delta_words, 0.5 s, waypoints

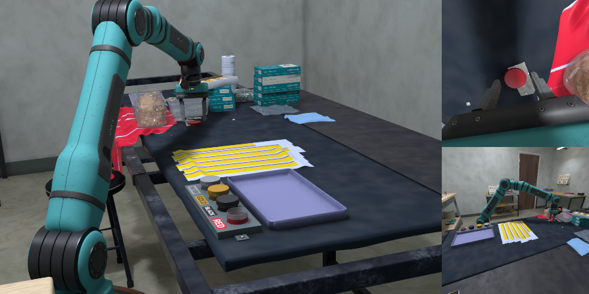R -118 437 1973, 0 100 0, -100 0 0, 63. Camera 464, -1 27 96, 100 5 0

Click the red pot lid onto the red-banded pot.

R down 15 near 1 tipright 1
